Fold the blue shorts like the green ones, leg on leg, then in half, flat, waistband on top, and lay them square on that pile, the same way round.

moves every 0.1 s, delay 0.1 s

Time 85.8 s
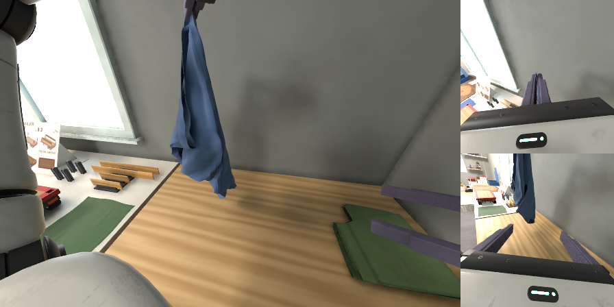C530 R578565302434529569573504568128e619520186 L478477366463521591593501538004e431485303 E538530

R517503483492505500500e498497481
R520504481491506501500e497495478
R521504479491508501500e496495476
R521505477490509502500e495496474
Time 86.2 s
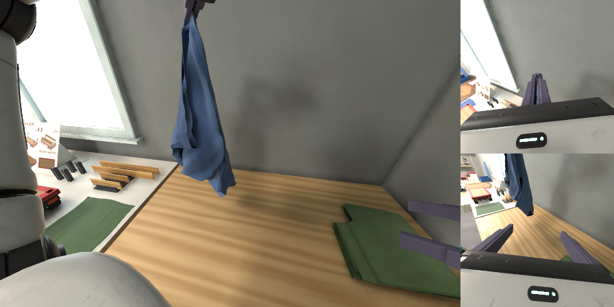C530 R586567295440538571579513560128e618518177 L478476366463521591593501538004e431485303 E538530

R522505475489510503500e494498473
R522505473489511504500e494502472
R520506472489511506500e493504470
R519508473489512507500e493506471
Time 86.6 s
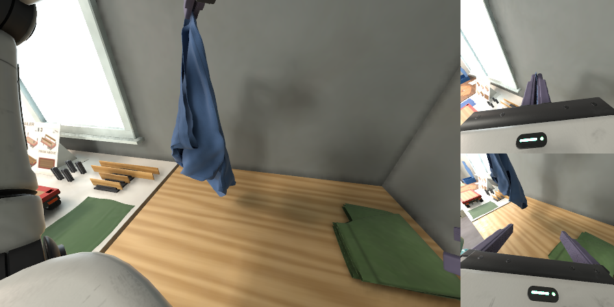C530 R596569283450546573586526543128e616517164 L478477366463521591593501538004e431485303 E538530

R517509474489513507500e493511471
R514509476490514509500e492512472
R512510479491515510500e493517475
R510511483492515510500e494522476
